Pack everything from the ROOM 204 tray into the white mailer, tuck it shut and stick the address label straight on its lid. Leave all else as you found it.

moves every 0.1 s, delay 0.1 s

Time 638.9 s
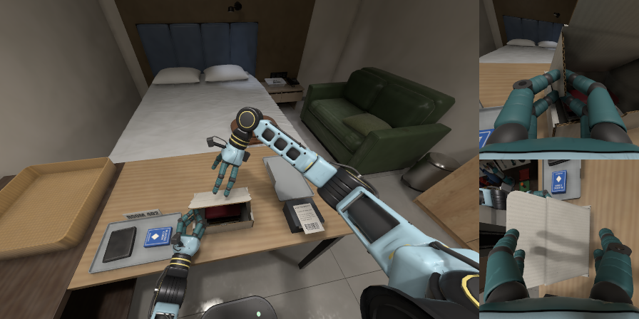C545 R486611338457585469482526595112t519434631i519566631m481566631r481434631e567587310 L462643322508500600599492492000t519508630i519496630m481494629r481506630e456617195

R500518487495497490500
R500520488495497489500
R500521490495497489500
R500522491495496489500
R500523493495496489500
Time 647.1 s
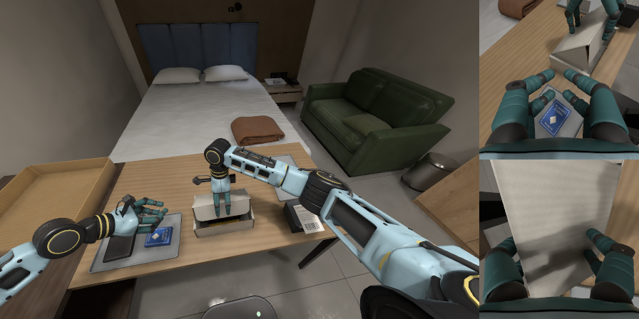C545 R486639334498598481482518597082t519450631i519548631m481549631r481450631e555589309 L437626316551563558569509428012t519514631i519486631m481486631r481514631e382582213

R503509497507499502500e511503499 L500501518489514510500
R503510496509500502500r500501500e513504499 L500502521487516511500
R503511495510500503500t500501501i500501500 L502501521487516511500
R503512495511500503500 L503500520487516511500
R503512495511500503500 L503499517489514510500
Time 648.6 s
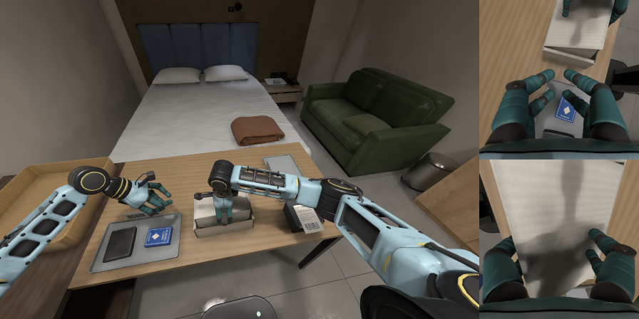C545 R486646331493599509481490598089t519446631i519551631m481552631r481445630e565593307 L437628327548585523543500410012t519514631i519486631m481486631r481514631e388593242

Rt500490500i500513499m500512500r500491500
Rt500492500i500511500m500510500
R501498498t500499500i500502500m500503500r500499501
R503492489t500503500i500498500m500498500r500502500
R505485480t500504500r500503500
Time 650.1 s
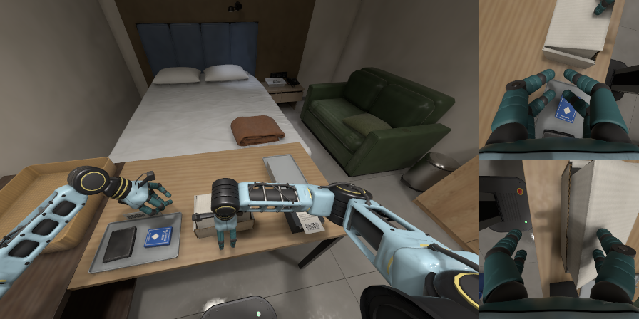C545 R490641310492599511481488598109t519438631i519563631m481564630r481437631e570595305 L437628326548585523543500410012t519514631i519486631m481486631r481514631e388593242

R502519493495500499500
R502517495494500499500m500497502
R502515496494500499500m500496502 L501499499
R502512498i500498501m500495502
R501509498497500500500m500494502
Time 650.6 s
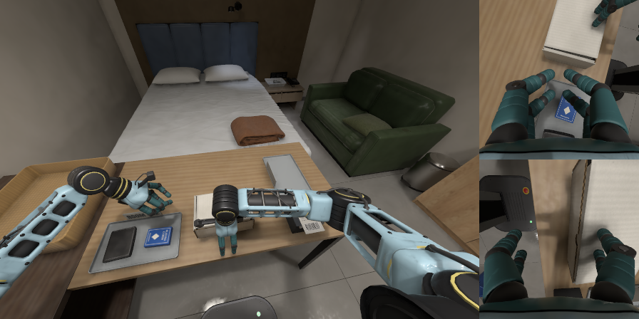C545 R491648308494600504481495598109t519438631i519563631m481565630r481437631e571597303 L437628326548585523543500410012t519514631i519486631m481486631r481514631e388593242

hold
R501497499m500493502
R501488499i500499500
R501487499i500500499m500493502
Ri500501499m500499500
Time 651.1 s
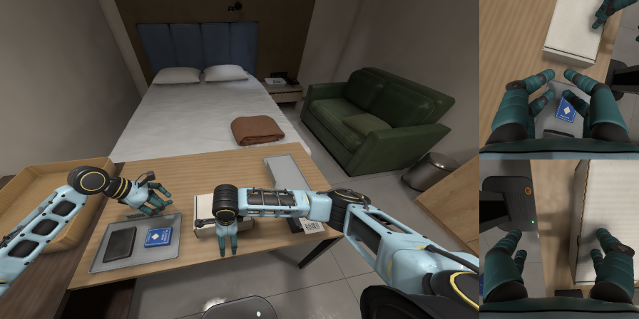C545 R491647307494600503481496598108t519438631i519561631m481560632r481437631e571598302 L437628326548585523543500410012t519514631i519486631m481486631r481514631e388593242

Ri500501500m500503499
hold
hold
R510494495503500500500t500505500i500494500m500496499r500506500
R520491490506500501500t500512500i500488500m500488500r500513500
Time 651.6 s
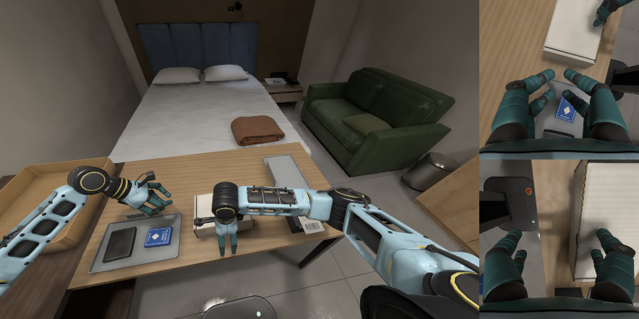C545 R491646307494600502481497598108t519438631i519562631m481561631r481438631e570597303 L437628326548585523543500410012t519514631i519486631m481486631r481514631e388593242

R536495484512501501500t500512500i500488500m500488500r500513500
R548504480517501502500t500512500i500488500m500488500r500512500
R554513481520501503500t500512500i500488500m500488500r500513500
R555519485522501503500t500512500i500488500m500488500r500513500e557493474
R552521492522501503500t500512500i500489500m500488500r500512500e553490472
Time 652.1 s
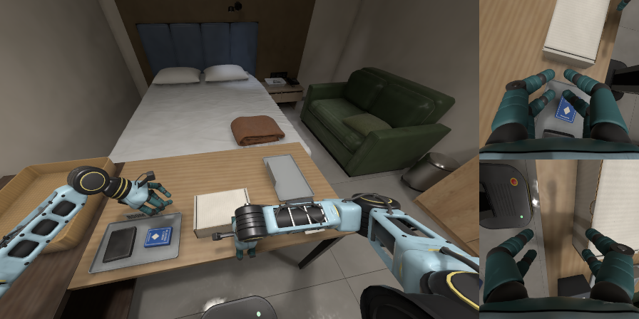C545 R507647302491597523483476596071t519457631i519544631m481544631r481456631e585597299 L437628326548585523543500410012t519514631i519486631m481486631r481514631e388593242

R550522499523501503500t500512500i500488500m500488500r500512500e549488471
R549520505523501503500t500512500i500488500m500488500r500512500
R549518508523501503500t500512500i500488500m500488500r500512500
R552512508523501503500t500512500i500488500m500488500r500512500
R554507506523500503500t500505500i500488500m500489500r500511500
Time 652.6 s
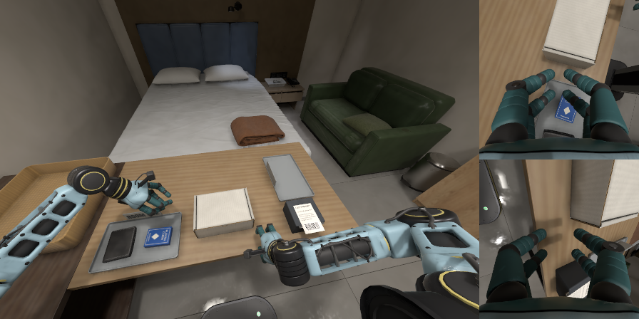C545 R527655304488584552486447583035t519476631i519527631m481527631r481474631e606592286 L437628327548585523543500410012t519514631i519486631m481486631r481514631e387593242

R558501503524500503500t500505500i500494500m500495500r500505500
R560497500524500503500t500501500
R563494496524501502500t500506499i500493498m500493498r500507498
R565492492523501502500t500501500i500498500m500499500r500501500
R565491488521501502500t500505499i500492498m500492498r500507498
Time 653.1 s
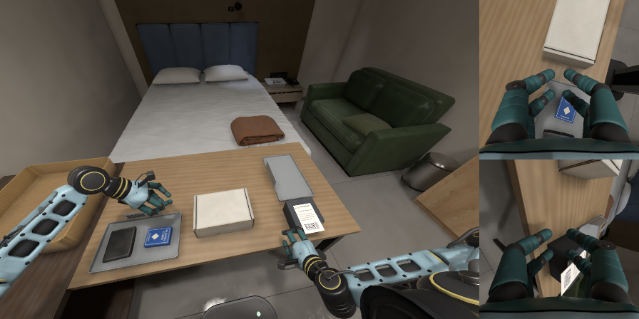C545 R551654306485563577490422562017t519484631i519517631m481517631r481484630e621579271 L437628327548585523543500410012t519514631i519486631m481486631r481514631e387593242

R563491486520500503500t500499501i500501501m500501501r500499501
R552495489515500502500
R540499494511500502500t500498500i500503501
R523501498m500501500
hold
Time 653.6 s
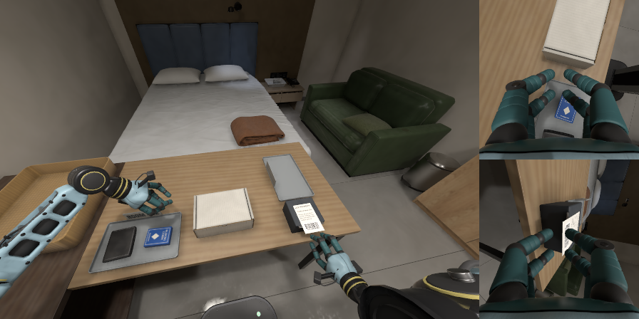C545 R572652302483544588493410543017t519484631i519517631m481517631r481484631e627567262 L437628327548585523543500410012t519514631i519486631m481486631r481514631e387593242

hold
R501500499
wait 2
R499501504
R498503509
R497504514
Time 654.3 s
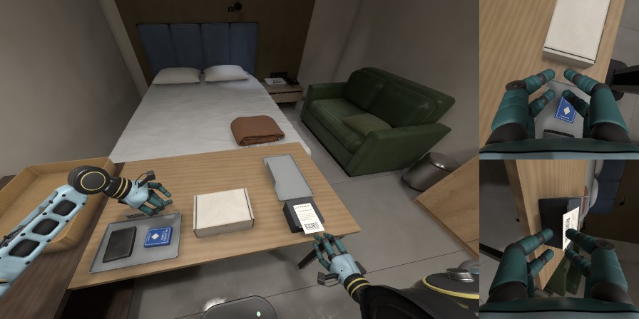C545 R574652302484542589493409542017t519483631i519517631m481517631r481484631e627567262 L437628327548585523543500410012t519514631i519486631m481486631r481514631e387593242

R497504517500500499500
R496503518
R497501517
R497500514
R498499511
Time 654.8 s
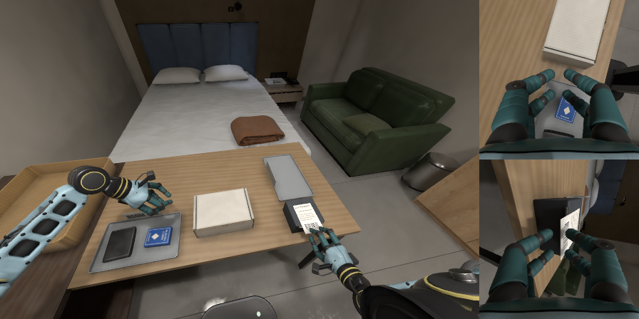C545 R573654309484543589492410542017t519483631i519517631m481517631r481484631e626569263 L437628327548585523543500410012t519514631i519486631m481486631r481514631e387593242

hold
hold
hold
Rt500504500i500494500m500495500r500505500
hold
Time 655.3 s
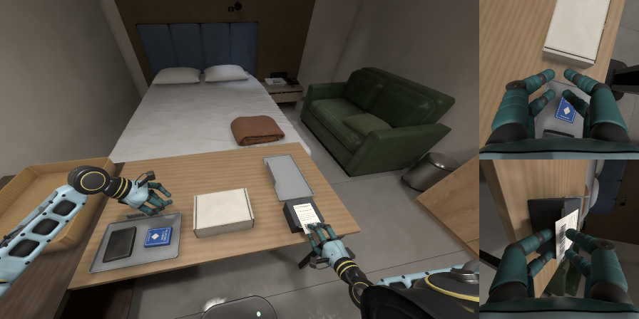C545 R572654312484543589492410542017t519484631i519517631m481517631r481484631e626569264 L437628327548585523543500410012t519514631i519486631m481486631r481514631e387593242

Rt500504500i500494500m500495500r500505500
Rt500504500i500494500m500495500r500505500
Rt500504500i500494500m500495500r500505500
Rt500504500i500494500m500495500r500505500
Rt500504500i500499499m500495500r500505500
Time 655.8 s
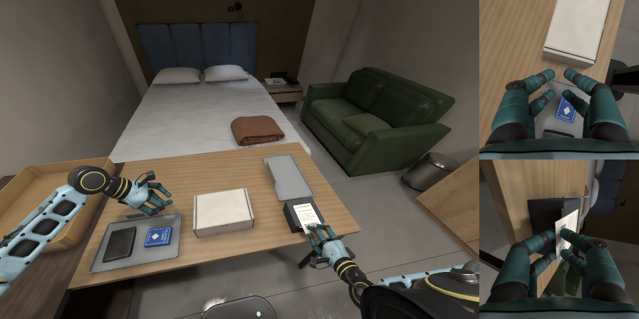C545 R572654312484543589492410542003t519490631i519509632m481510631r481491631e626569264 L437628327548585523543500410012t519514631i519486631m481486631r481514631e387593242

Rt500504500i500500499m500499500
Rt500504499i500490496m500493497r500507497
Rt500512493i500476487m500479488r500521488
Rt500519488i500465477m500467478r500531478
Rt500521486i500464473m500466474r500534474
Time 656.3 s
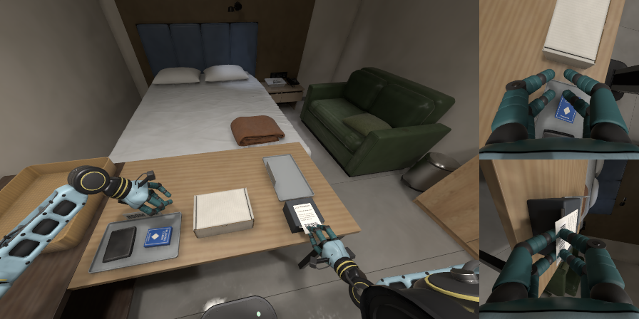C545 R572654312484542589492409542000t519494630i519507631m481507631r481494631e626569264 L437628327548585523543500410012t519514631i519486631m481486631r481514631e387593242

R500501499500500500500t500520487i500465474m500467475
Ri500465475m500467476r500533475
hold
hold
R500501498
R500498497
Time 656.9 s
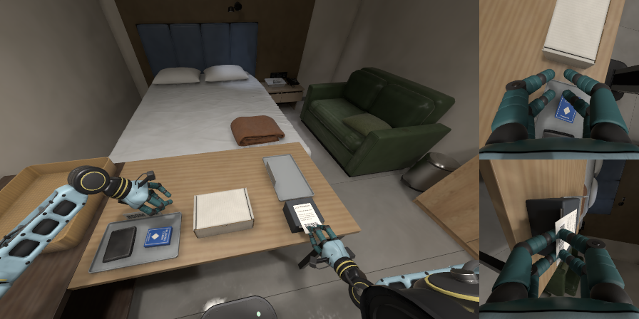C545 R572653313484542589492409541000t519495630i519506631m481506630r481495631e626569264 L437628327548585523543500410012t519514631i519486631m481486631r481514631e387593242

R500492496
R501482494
R501471491
R503460487
R503456488
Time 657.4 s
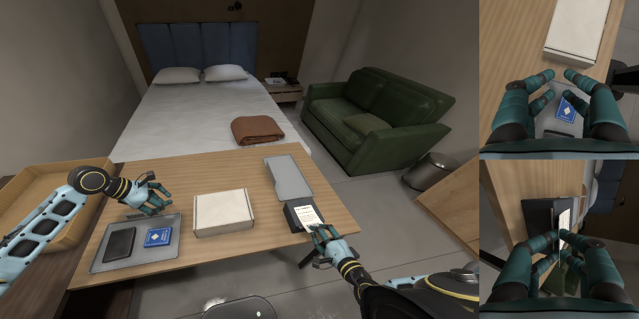C545 R572647310484543589492410542000t519495629i519505631m481506630r481496630e627564261 L437628326548585523543500410012t519514631i519486631m481486631r481514631e387593242

R505466491e503466480
R506479495
R506491498
hold
hold
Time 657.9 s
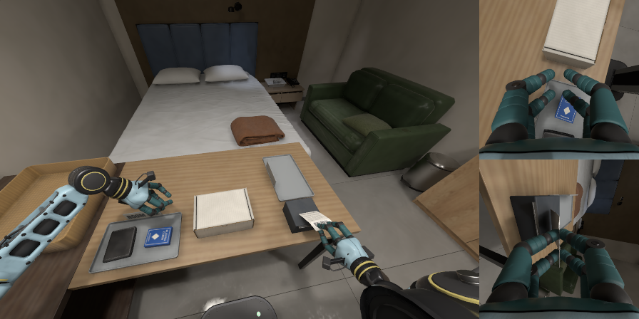C545 R574637308484543589492410542000t519495629i519505631m481506630r481496630e628552255 L437628327548585523543500410012t519514631i519486631m481486631r481514631e387593242

hold
R500499499
hold
R497499501
R492500506
R482500515
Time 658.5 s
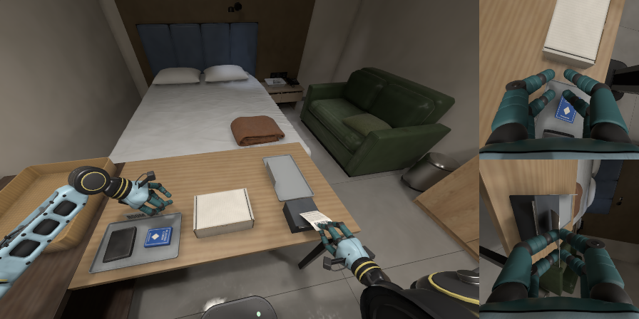C545 R575637308484543589492409542000t519495629i519505631m481506630r481496630e628552255 L437628327548585523543500410012t519514631i519486631m481486631r481514631e387593242

R470501525
R460499533
R452496538
R448491539
R446486537t500518489
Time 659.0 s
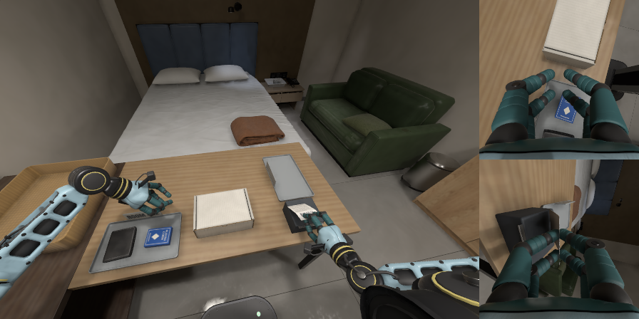C545 R563637319484542589492409542000t519495629i519505631m481506630r481496630e627562262 L437628327548585523543500410012t519514631i519486631m481486631r481514631e387593242

R445485534500499500500
R445486532
R444490526
R441493516
R439496505e456539540
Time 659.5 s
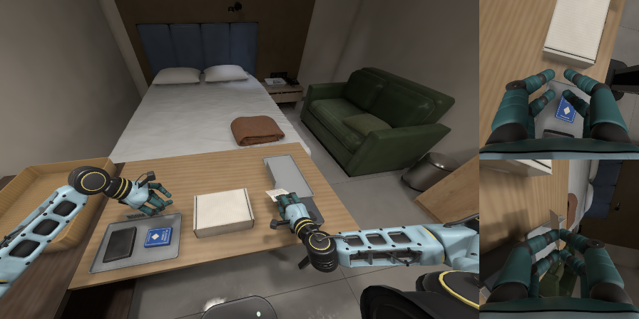C545 R543633332484542589492409541000t519495629i519505631m481506630r481496630e619578277 L437628327548585523543500410012t519514631i519486631m481486631r481514631e387593242

R436498495e450540537
R435499490e444539533
R434501487e440538526
R434502486e437536520
R435504486e435531515
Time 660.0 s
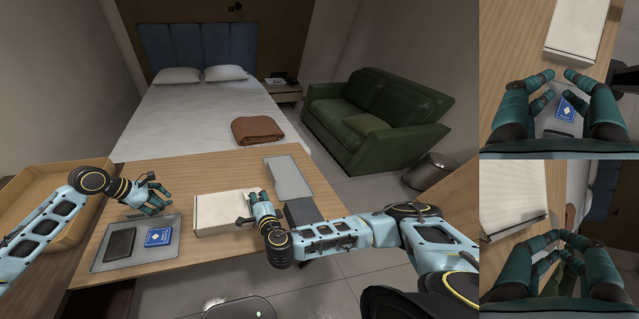C545 R515632333484542589492409541000t519495629i519505631m481506630r481496630e598594291 L437628326548585523543500410012t519514631i519486631m481486631r481514631e387593242

R439506487e439526509 L506501502500501502500
R446509488e445521504 L516502507499502505500
R458510490e457515501 L530505514498504510500
R472509493 L545507522497506515500
R485509495 L556509528497508518500
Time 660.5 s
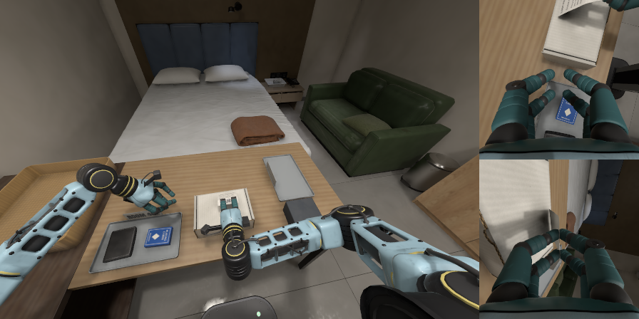C545 R491635328484542589492409541000t519495629i519505631m481506630r481496630e575605295 L441629329544587521541501409012t519514631i519486631m481486631r481514631e390594247

R495510495498499500500m500467475 L563510531497509520500
R500512493497499500500 L565511532497509521500
R502512492 L565511531497509522500
R502512493497500500500 L563511530498509521500
R502510494497500500500 L560512529498508520500
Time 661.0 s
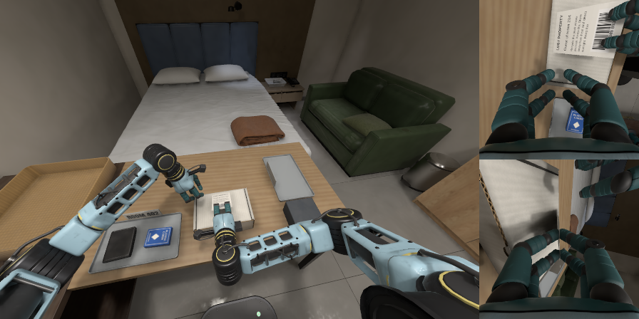C545 R487639326484544588491410543000t519495629i519505631m481506630r481496630e570608293 L464634341522597511529504404012t519514631i519486631m481486631r481514631e410596272

R501507496497500500500 L550517522499507517500
R501504497 L536524512499505512500
R500502498 L521528502500503507500
L510527498
L503522496
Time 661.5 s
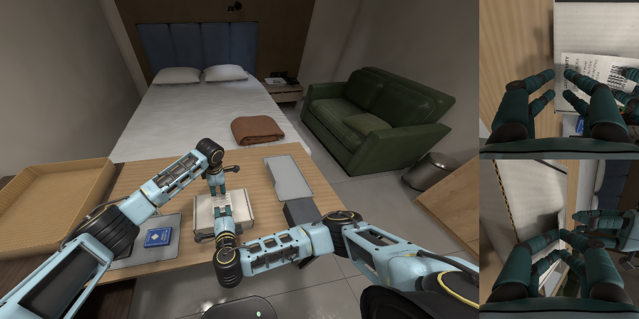C545 R487642324484547587492412546000t519495629i519505631m481506630r481496630e570608292 L481642349501600506519506402012t519514631i519486631m481486631r481514631e433591285

R499500500 L501515498
L500510498
R500499501
hold
Lr500502501
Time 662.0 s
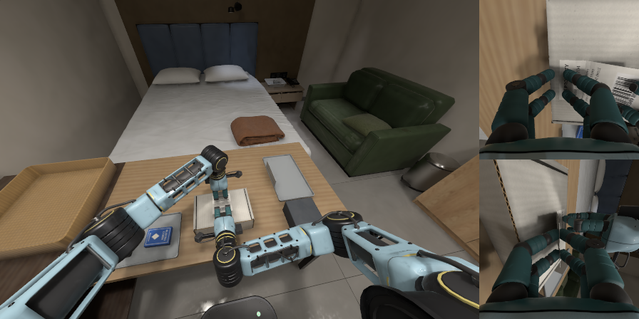C545 R487643325484547587492412546000t519495629i519505631m481506630r481496630e570608293 L483648349501600507518507402011t519513631i519486631m481486631r481512630e435593285

hold
Lt500502501r500503502
hold
Lr500504502
Rt500509496i500481490m500481490r500518490
Rt500499500i500499500m500499500r500499500 Lt500503501
Rt500498500i500502500m500502500r500498500 Lr500505502
